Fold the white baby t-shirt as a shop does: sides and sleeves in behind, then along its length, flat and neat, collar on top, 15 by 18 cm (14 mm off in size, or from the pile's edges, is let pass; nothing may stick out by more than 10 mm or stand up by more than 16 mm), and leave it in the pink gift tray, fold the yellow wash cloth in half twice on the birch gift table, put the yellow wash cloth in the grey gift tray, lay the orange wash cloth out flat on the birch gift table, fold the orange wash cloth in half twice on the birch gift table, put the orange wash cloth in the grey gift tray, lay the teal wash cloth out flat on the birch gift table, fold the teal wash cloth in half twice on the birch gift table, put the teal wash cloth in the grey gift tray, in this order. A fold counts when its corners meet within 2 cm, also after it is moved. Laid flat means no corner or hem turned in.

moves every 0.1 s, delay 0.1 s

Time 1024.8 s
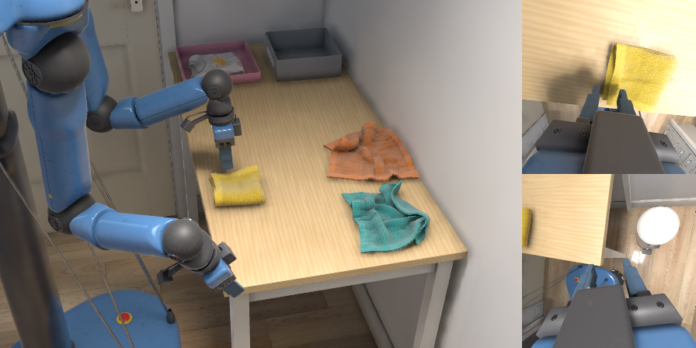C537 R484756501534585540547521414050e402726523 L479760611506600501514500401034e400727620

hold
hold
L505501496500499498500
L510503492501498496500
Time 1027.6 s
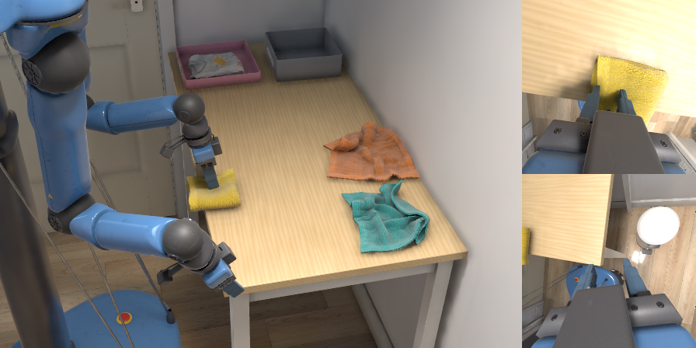C537 R484756501534585540547521414050e402726523 L469769602519598504519500402034e384727624

L500490500
L501487500
L500486500
L500486500
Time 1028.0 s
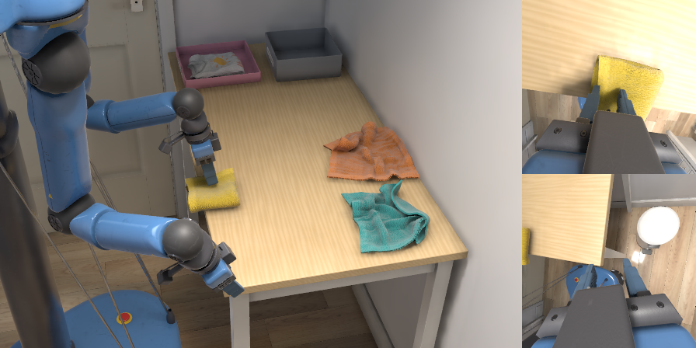C537 R484756501534585540547521414050e402726523 L469765602519598504519500402034e384727624

L500489500
L500492500
L500496500
hold
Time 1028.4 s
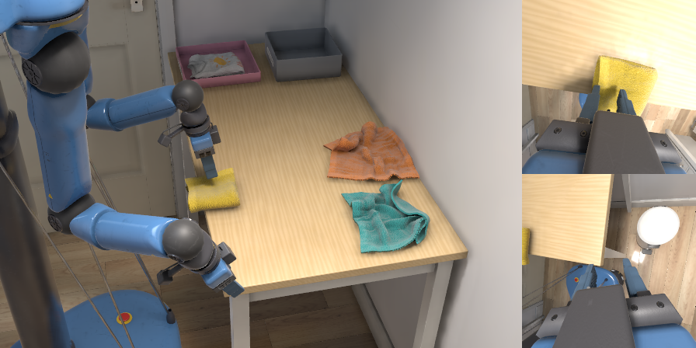C537 R484756501534585540547521414050e402726523 L469760602519598504519500402034e385727623

hold
B499500500
B491499500
B477498500
B461496500
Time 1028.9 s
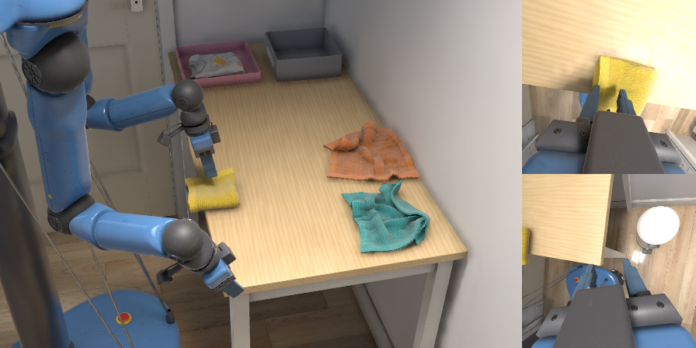C537 R484757501533586540547521414050e401726522 L468760602518598504519500402034e384727623

B451495501
B446495501
B449496501
B460496500
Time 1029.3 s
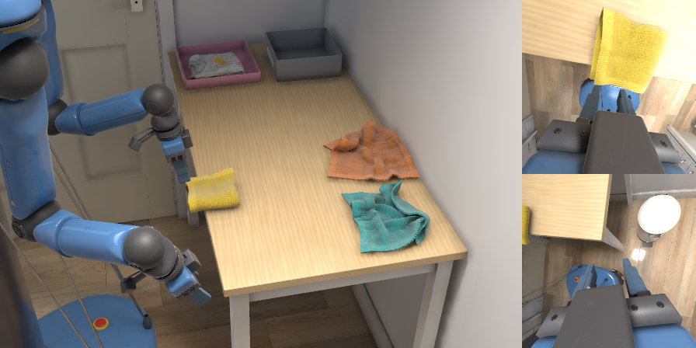C537 R464756495533585540548521415050e382726517 L448760596519598504520500402034e365727617

B475497500
B491499500
hold
hold
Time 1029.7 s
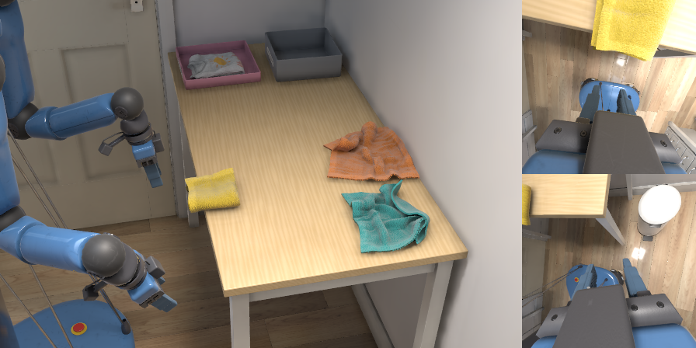C537 R451756491534585540548521415050e369726513 L435759592519598504520500402034e353727614

hold
hold
hold
L499499499
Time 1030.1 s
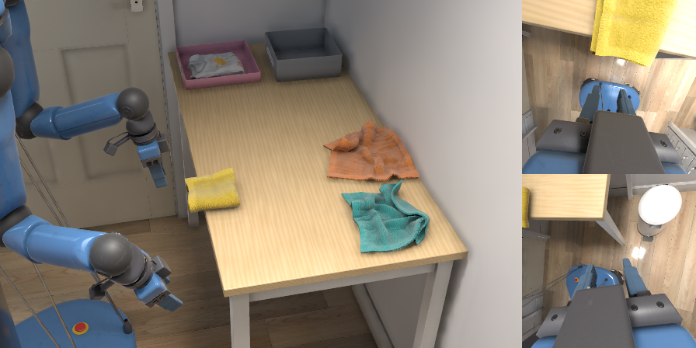C537 R453756492533586540548521415050e370726513 L437760593519598504520500402034e354727614

hold
hold
hold
L499500500502502499540
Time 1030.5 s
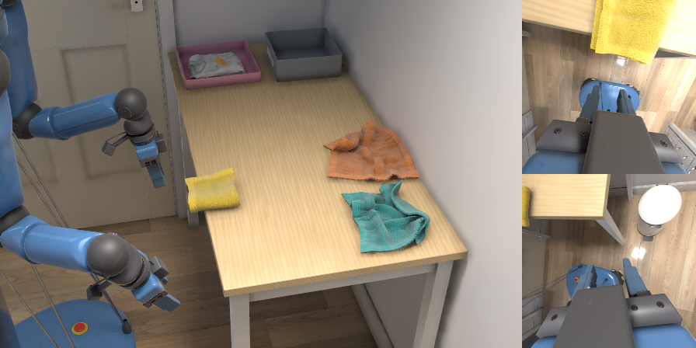C537 R452756492533585540548521415050e370726513 L437760593519598504520500402034e353727614

L499500501504504498500
L499500501505505497500
L500500501507507497500
L500501502509509496500
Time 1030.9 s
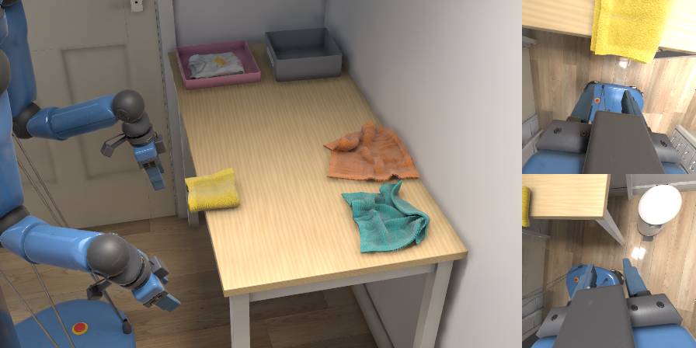C537 R452756491533585540548521415050e370726513 L437760593522597507515504401058e352727614

L499502502509510496500
L499501502509510495500
L499501502510509495500
L499502502510509495500
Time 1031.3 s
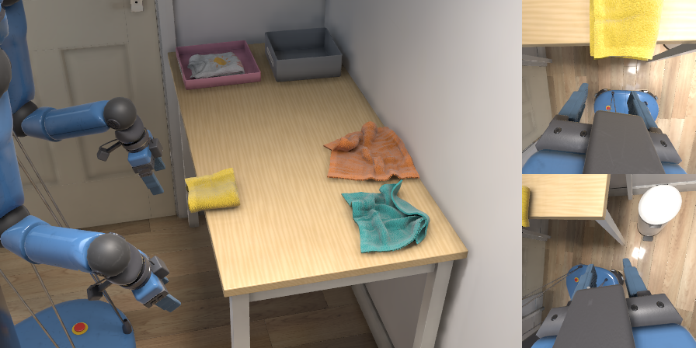C537 R452756492533585540548521415050e370726513 L437761594531593518500519402074e349726617

L500502502509510495500
L500502502509510496500
L499502501510510496500
L499502501510510495500
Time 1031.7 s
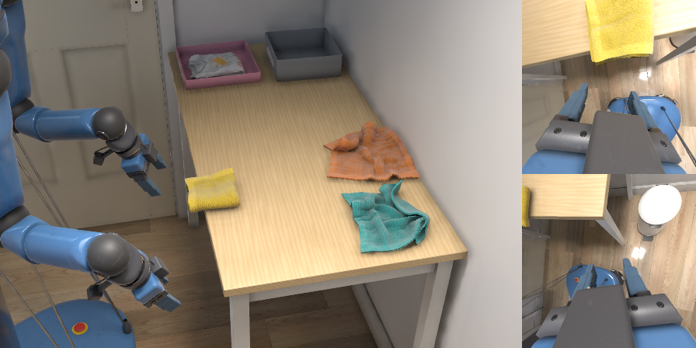C537 R452756492533585540548521415050e370726513 L436761595539589525489532406074e346726620

L499503501510510495500
L500503501509509495500
L500502501509509495500
L500502501510510496500
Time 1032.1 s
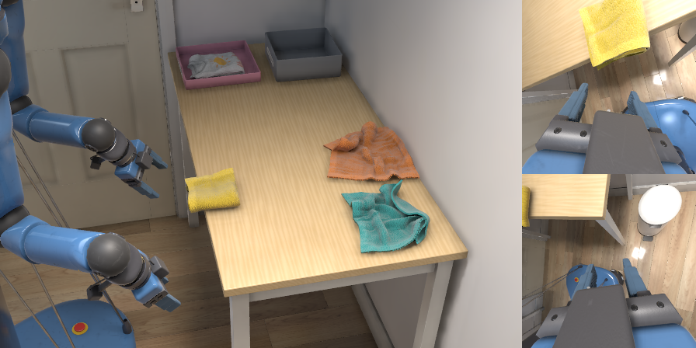C537 R452756492533585540548521415050e370726513 L436763595550581531478547414074e343725624

L500503500510510496500
L500503500509510495500
L501503500509510495500
L501503500510510496500
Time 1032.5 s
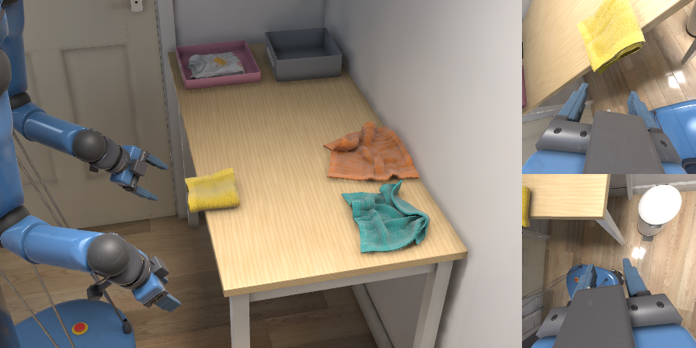C537 R452756492533585540548521415050e370726513 L436764595560572534470560426074e341724628

L502503501510510496500
L504504501509509495500
L504504501509509495500
L504504501510510495500
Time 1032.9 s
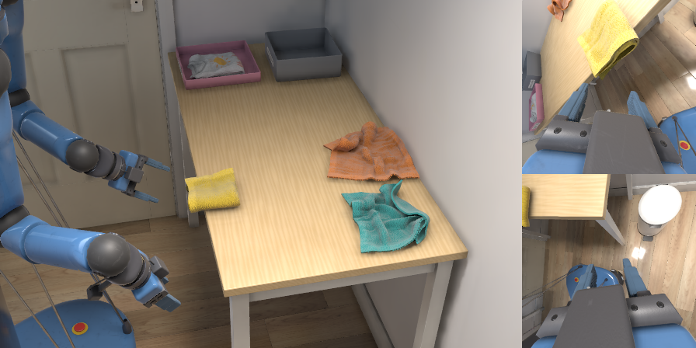C537 R452756492533585540548521415050e370726513 L437765596570562535465573441074e340723631

L505504501510510495500
L506504501509510496500
L507504501509510496500
L507505502509510495500
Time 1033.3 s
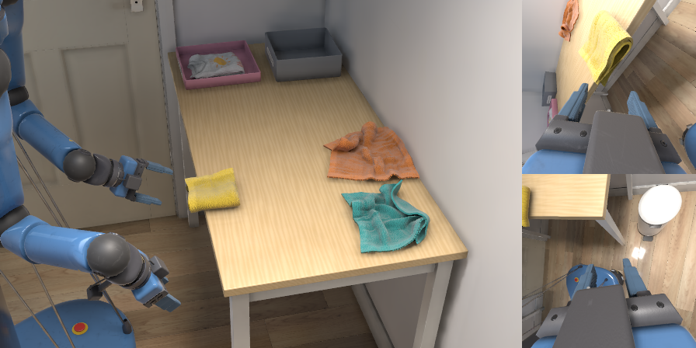C537 R452756492533585540548521415050e370726513 L440767596579552532463583458074e338722633

L507505502509510495500
L507504502510509495500
L508504501510509495500
L508505501509509496500
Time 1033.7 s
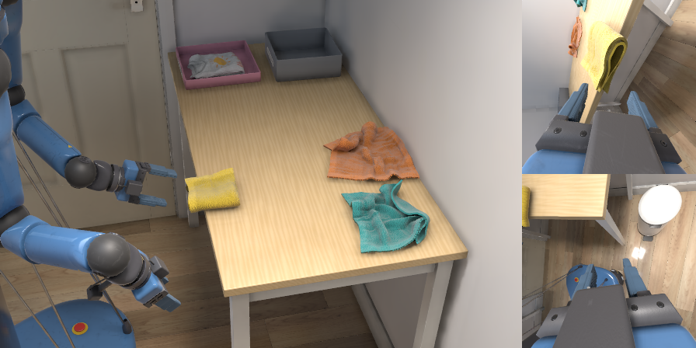C537 R452756492533585540548521415050e370726513 L443769597587542526464590476074e336721634

L506505501507508497500
L505503502506506497500
L504502501504505498500
L502500500502503499500
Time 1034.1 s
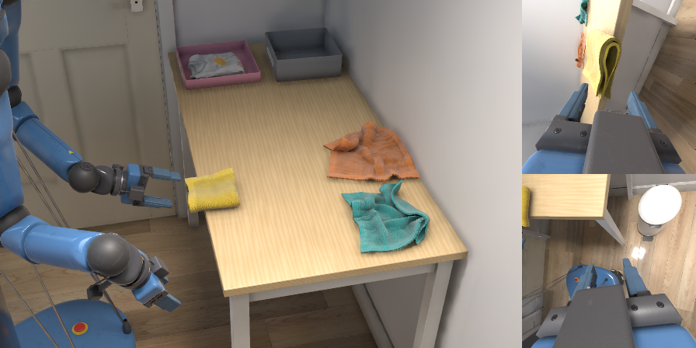C537 R452756492533585540548521415050e370726513 L446771597592534520467594491074e334721632

hold
hold
L506500502
L513500503
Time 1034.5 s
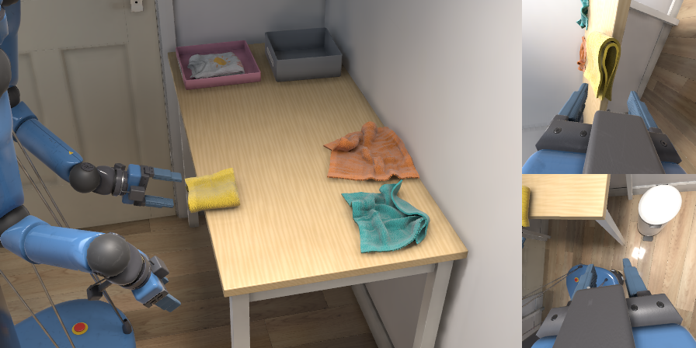C537 R452756492533585540548521415050e370726513 L446772597593533518468595494074e334721632

L518500503500500501500
L522499504
L523499505500500501500
L521499505499500502500
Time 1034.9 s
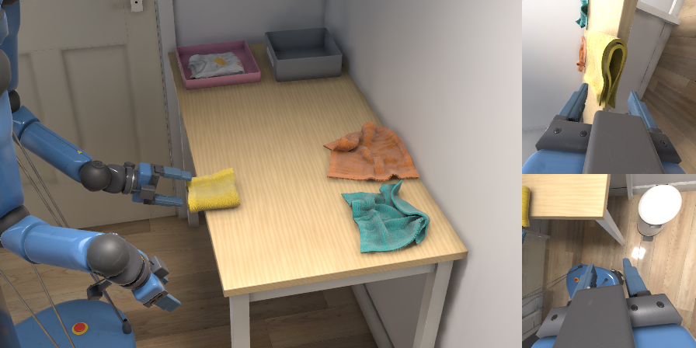C537 R452756492533585540548521415050e370726513 L455771599592534518467594494074e337723624

L517498504499499502500
L513496503500499503500
L510491502499500507500
L506487502498500510500
